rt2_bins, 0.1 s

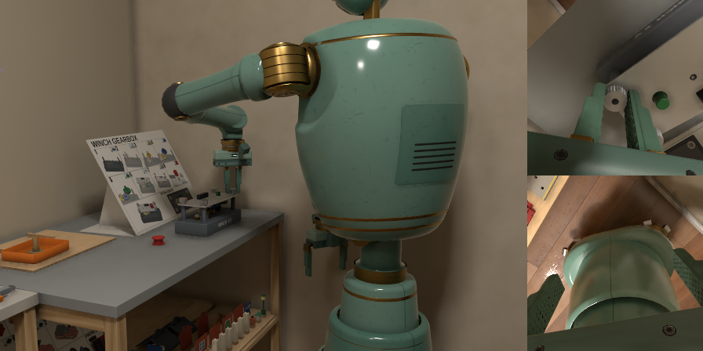R 283 -39 683, 0 0 -100, 0 -100 0, 110. L 501 155 902, 0 0 -100, 24 97 0, 21. Base. Camera -1004 871 1202, 87 -47 -15, -48 -88 0

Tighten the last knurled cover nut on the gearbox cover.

0 128 128 128 128 128 128 0 128 128 128 128 128 81 255 128 128 128
